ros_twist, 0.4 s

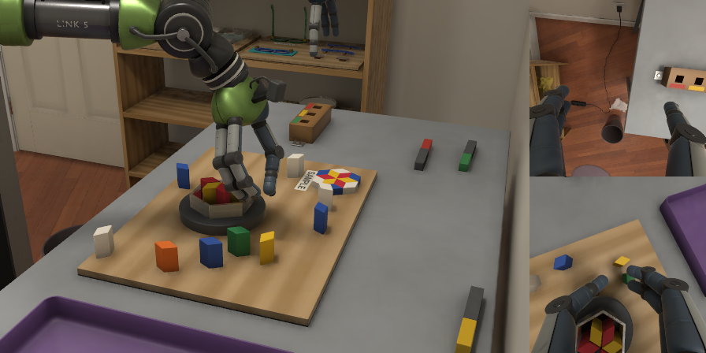R 533 -72 103, 36 -35 -86, -34 -91 22, 26, tips 0 -22 145, 12 21 146, -12 21 147. L 433 585 147, 7 7 -99, 2 -100 -7, 126, tips 0 75 145, 12 -74 147, -12 -74 147. Camera 816 -798 491, -32 84 -43, 94 35 0

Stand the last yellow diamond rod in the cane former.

right_twist: {linear: {x: 0.040, y: -0.044, z: -0.023}, angular: {x: 0.04, y: 0.02, z: -0.68}}
right_gripper: {position: 0.026}
right_thumb: {thumb_x: 0.000, thumb_y: 0.000, thumb_z: 0.000}
right_index: {index_x: 0.000, index_y: 0.000, index_z: 0.000}
right_middle: {middle_x: 0.000, middle_y: 0.000, middle_z: 0.000}
left_twist: {linear: {x: 0.000, y: 0.000, z: 0.000}, angular: {x: 0.00, y: 0.00, z: 0.00}}
left_gripper: {position: 0.126}
left_thumb: {thumb_x: 0.000, thumb_y: 0.000, thumb_z: 0.000}
left_index: {index_x: 0.000, index_y: 0.000, index_z: 0.000}
left_middle: {middle_x: 0.000, middle_y: 0.000, middle_z: 0.000}
